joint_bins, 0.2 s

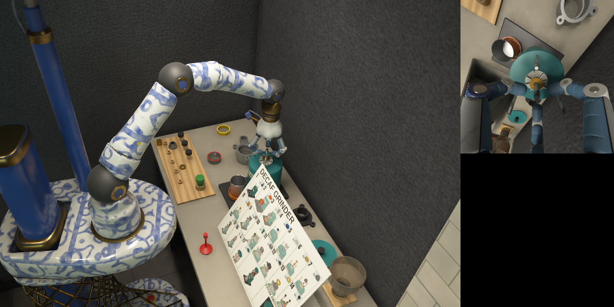R joints -41 42 -21 77 15 64 1, 548 258 1001, 1 -1 -100, 96 29 1, 37, tips 0 -27 132, 23 13 132, -23 13 132. Torso joints 575. Base. Camera 330 -799 1957, 6 74 -67, 100 -6 2

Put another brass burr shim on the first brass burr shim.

124 119 127 126 125 139 135 67 128 128 129 128 128 128 128 128 128 128 128 128 128
